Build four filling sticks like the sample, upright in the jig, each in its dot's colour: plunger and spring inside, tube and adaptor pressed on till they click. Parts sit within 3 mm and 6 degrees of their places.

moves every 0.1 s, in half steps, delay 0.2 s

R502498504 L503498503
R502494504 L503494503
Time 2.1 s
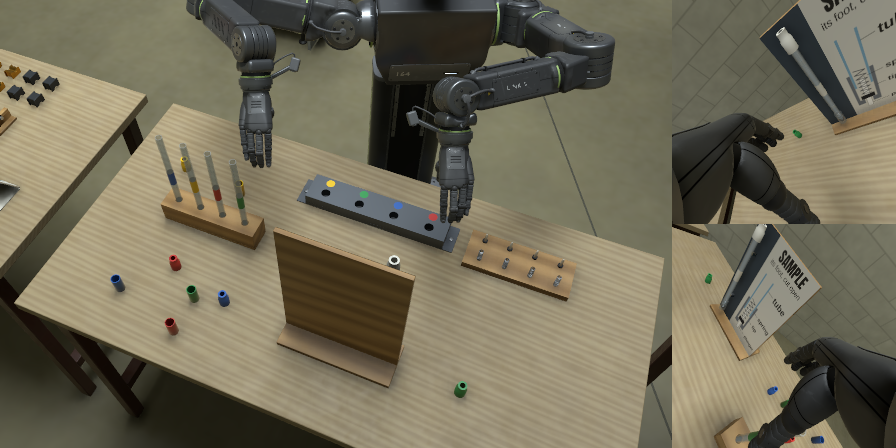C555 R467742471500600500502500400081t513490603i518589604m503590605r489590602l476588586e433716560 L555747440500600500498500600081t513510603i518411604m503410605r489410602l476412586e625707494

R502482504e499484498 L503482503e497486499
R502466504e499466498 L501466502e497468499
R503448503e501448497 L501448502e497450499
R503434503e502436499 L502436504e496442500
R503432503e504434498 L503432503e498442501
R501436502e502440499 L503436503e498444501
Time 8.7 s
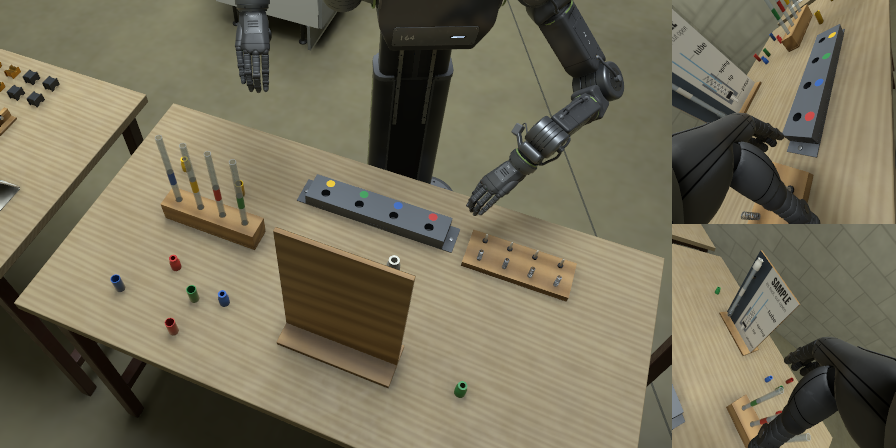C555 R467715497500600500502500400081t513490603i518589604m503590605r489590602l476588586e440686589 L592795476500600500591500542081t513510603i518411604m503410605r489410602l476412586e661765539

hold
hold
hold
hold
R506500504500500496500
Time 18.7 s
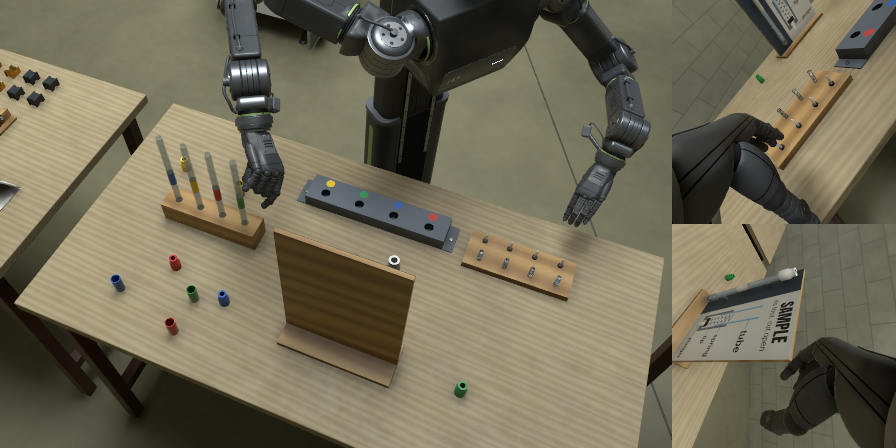C555 R464728426459584465565500424025t512513605i513565605m505537562r492534556l482533550e460684532 L642795471500600500561500579081t513510603i518411604m503410605r489410602l476412586e675765559

R418596492500548502500e477530460
R419596490500548502500
R419598488500550502500
R419598486500550502500
R421600484500550502500
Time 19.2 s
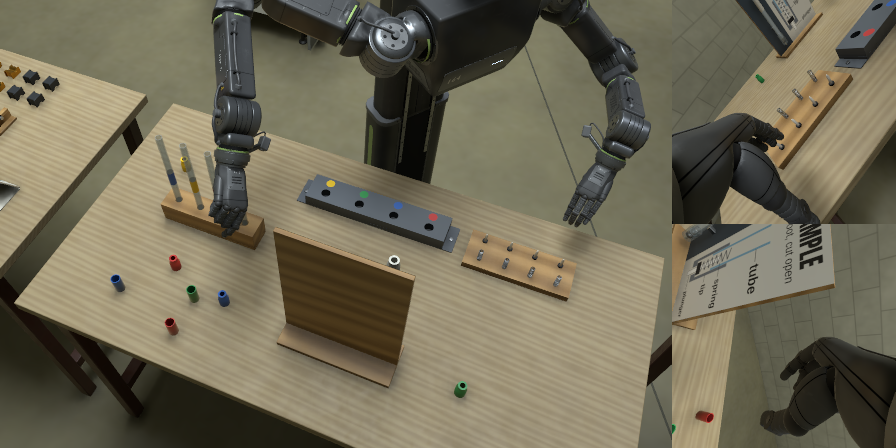C555 R446747425450584482535500406025t512513604i513565605m505537562r492534556l482533550e458684524 L643795471500600500561500579081t513510603i518411604m503410605r489410602l476412586e675765559

R423600480500550502500
R428600475500550504500e481584432
R430600471500550504500
R434602463500550504500
R439604455500548502500
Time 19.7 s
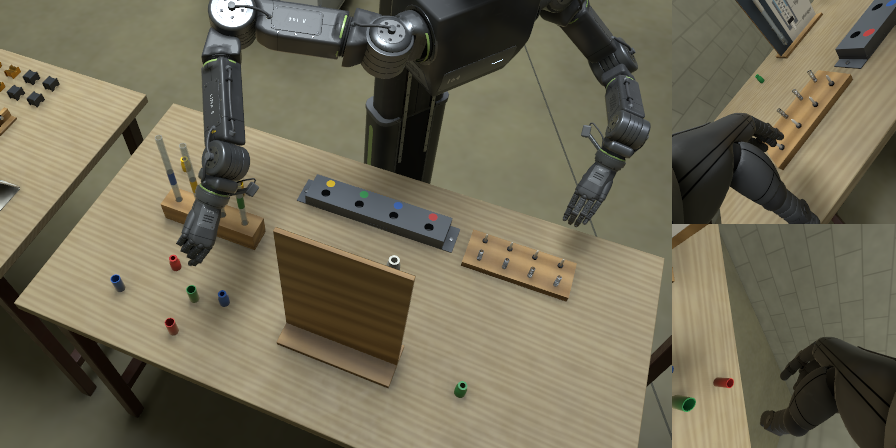C555 R431766423447585498504501400025t512513604i513565605m505537562r492534556l482533550e452701514 L642795471500600500561500579081t513510603i518411604m503410605r489410602l476412586e675765559

R446602446500548502500
R454602439500548502500e529544350
R464596441500550504500e546532335
R472590446500550504500e567524328
R479576458498544504500
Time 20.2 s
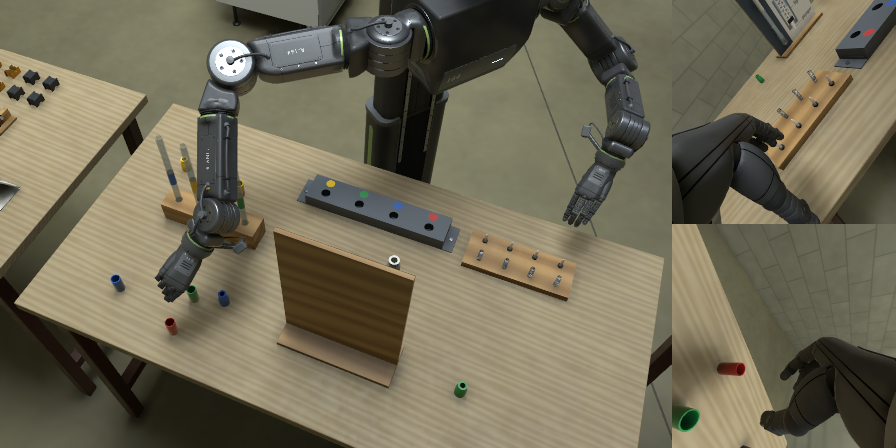C555 R417790414450584519466502406025t512513604i513565605m505537562r492534556l482533550e453712491 L642795471500600500561500579081t513510603i518411604m503410605r489410602l476412586e675764559

R488564471498536504500
R495544484498524502500
hold
hold
hold
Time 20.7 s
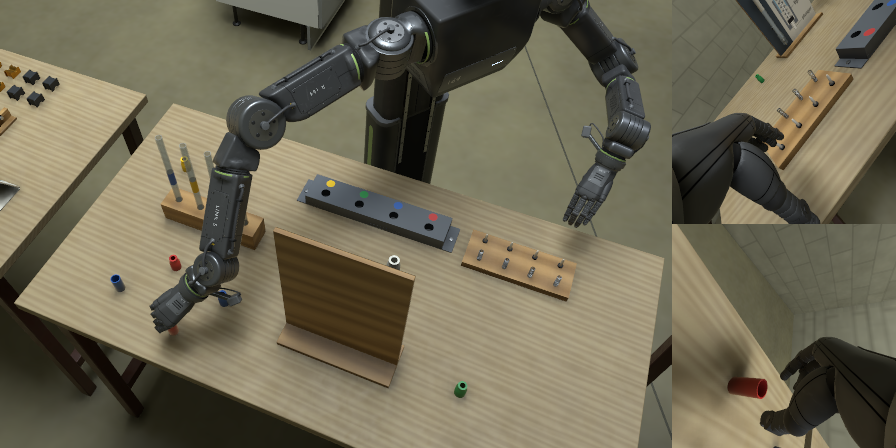C555 R412805407456584533441501419025t512513604i513565605m505537562r492534556l482533550e466718463 L642795471500600500561500579081t513510603i518411604m503410605r489410602l476412586e675765559

hold
hold
hold
hold
R504498502
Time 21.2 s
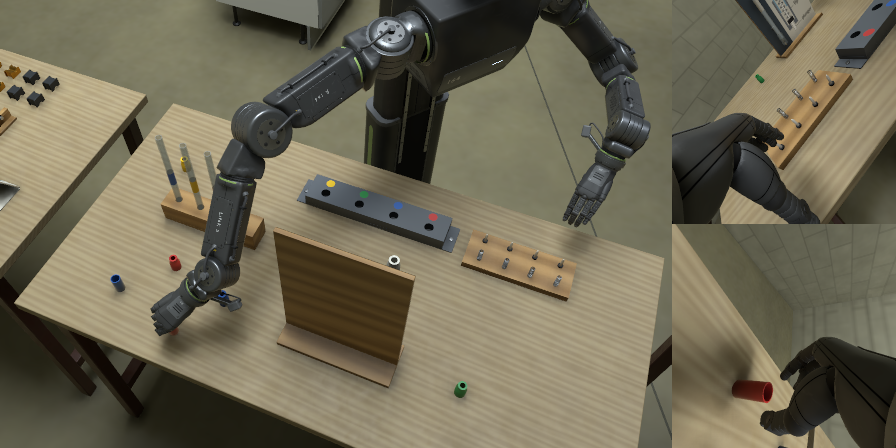C555 R412807406457584534438501421025t512513604i513565605m505537562r492534556l482533550e468719460 L642795471500600500561500579081t513510603i518411604m503410605r489410602l476412586e675765559

hold
hold
hold
R502508502t500502500
R502520504t500505500i499496500e511518491
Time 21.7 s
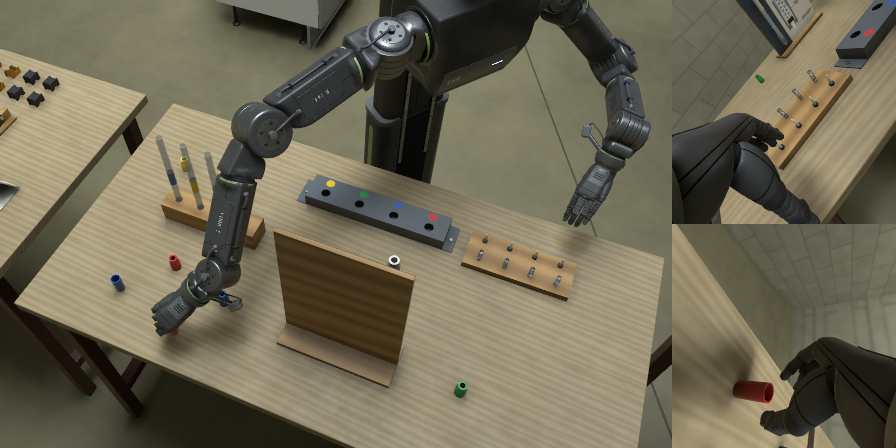C555 R413807406457584534439501421025t512513604i513565605m505537562r492534556l482533550e468719460 L642795471500600500561500579081t513510603i518411604m503410605r489410602l476412586e675765559

R502526504t500505500
R500526504t500505500i500495500
R502518502t500504500i500495500
Rt500504500i500495500
Rt500504500i500495500
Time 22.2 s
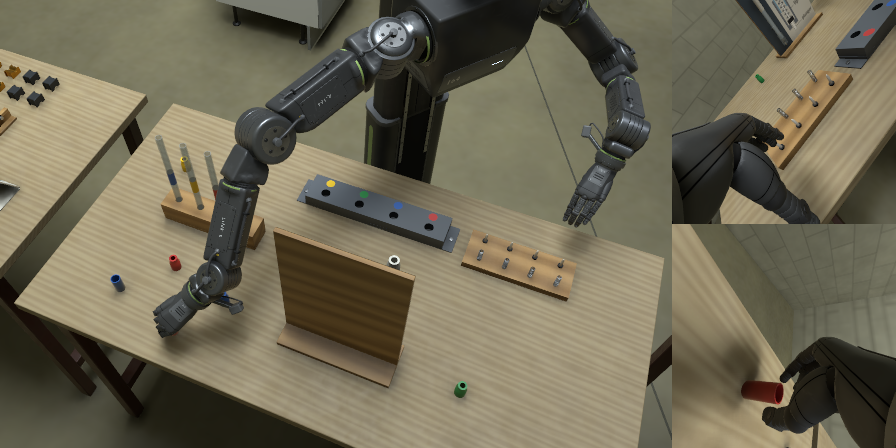C555 R413811406457584534439501421020t513517605i512562605m505537562r492534556l482533550e470722459 L642795471500600500561500579081t513510603i518411604m503410605r489410602l476412586e675765559

R500498504t500504500i500495500e498506504
Rt500505500i500495500e496506506
R500496504i500495500
R504480504500494500500t500501500i500498500
R507464509500484498500t500505498i501494498m500500499r500500499l500500499
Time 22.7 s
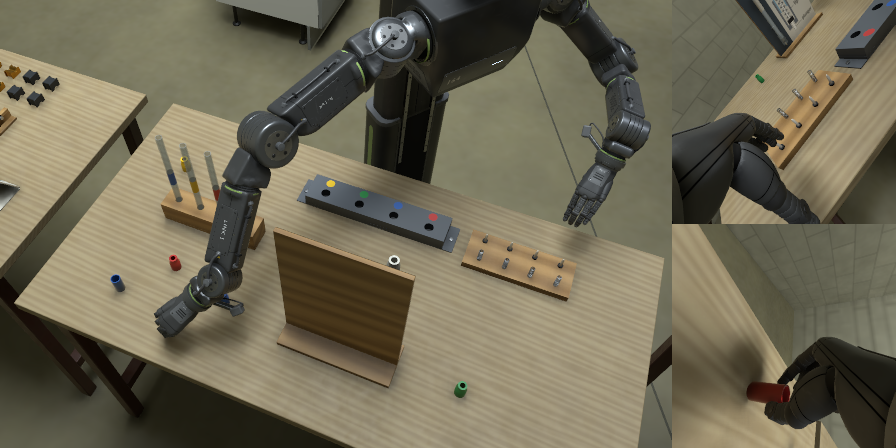C555 R413813406457584534439501421010t513523605i513555605m505537562r492534556l482533550e470723459 L642795471500600500561500579081t513510603i518411604m503410605r489410602l476412586e675765559

R524448522502470496500t501510497i502490497m500500497r500500497l501500498
R541444537504460494500t501512496i502489496
R564444555504454494500m500500497l501500498
R582448564505450492500t501512497i501488496m500500497r500500498l501500498e446436614 Le500500500
R593454571505448492500r500500498
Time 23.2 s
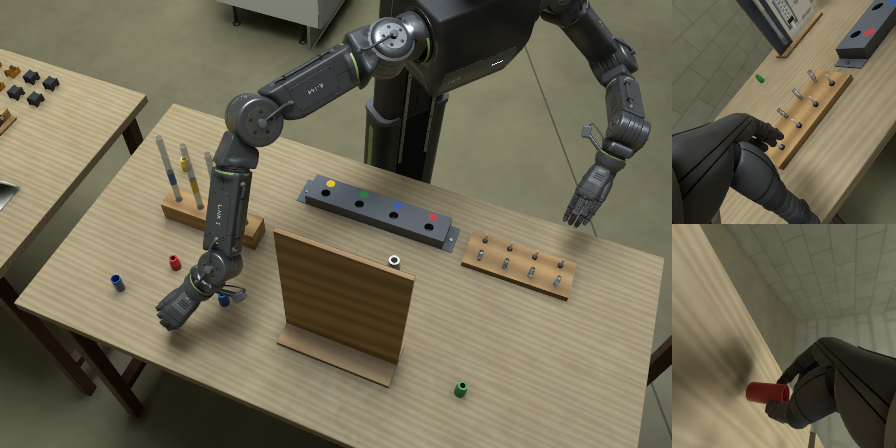C555 R416806408454584529449503414008t513524604i513553605m505537560r492534553l482533548e462716468 L642795471500600500561500579081t513510603i518411604m503410605r489410602l476412586e675765559

R597460573505448492500m500500497r500500498l500500498
R601468573505450492500
R603474574505450490500m500500497r500500498l500500498
R605482570505450490500
R608488566507448490500
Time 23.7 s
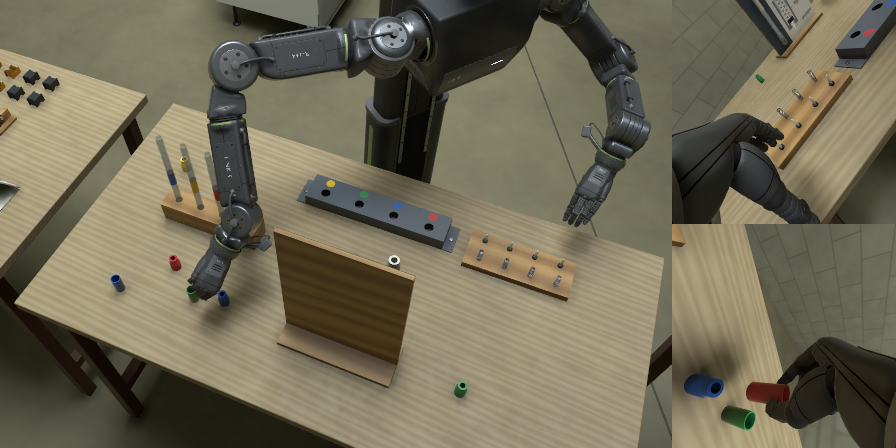C555 R433797421450585515483507402008t513524604i513553605m506537556r492533551l482533546e454704490 L642795471500600500561500579081t513510603i518411604m503410605r489410602l476412586e675765559

R614494558507448490500m500501498r500501498l500501499e496478552
R617498553507450492500
R619504547507450492500
R619508543507450492500
R618512539507448490500
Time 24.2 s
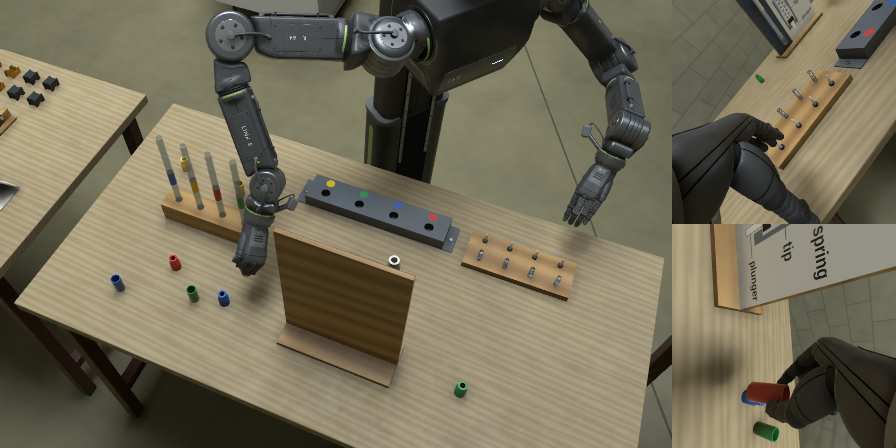C555 R453795432451587501515510402008t513524604i513553605m506537553r492534549l482533544e452698502 L642795471500600500561500579081t513510603i518411604m503410605r489410602l476412586e675764559

R618516535507448490500
R620518531507448490500
R620522529507450492500
R621524525505450492500
R619524521505450492500
